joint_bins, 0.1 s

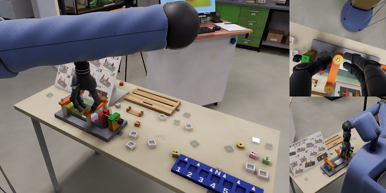R joints 99 52 -108 138 -77 -4 74, 506 -241 139, 0 3 -100, -18 98 3, 32, tips 0 -28 176, 15 26 178, -15 26 178. Torso joints 784. Base. Camera -103 -864 727, 75 40 -53, 48 -88 2

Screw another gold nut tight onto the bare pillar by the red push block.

127 127 129 128 127 128 94 54 128 128 128 128 128 128 128 128 128 128 128 128 128
